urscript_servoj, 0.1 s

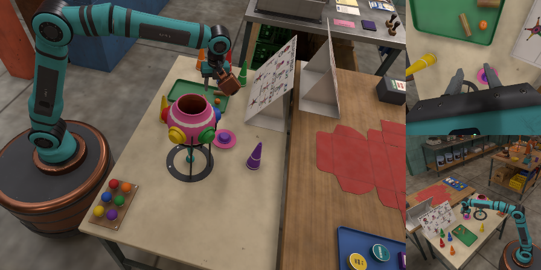R joints 15 18 82 0 80 85, 812 -201 186, -1 1 -100, 98 -18 -1, 46. Base. Camera 440 -1004 928, 25 59 -77, 94 -33 6
servoj([0.2626, 0.3185, 1.4366, 0.0030, 1.3934, 1.4904])
rq_move(147)
set_base([0.000, 0.000, 0.0000])

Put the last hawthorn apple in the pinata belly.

servoj([0.2113, 0.3775, 1.4545, 0.0084, 1.3066, 1.5401])
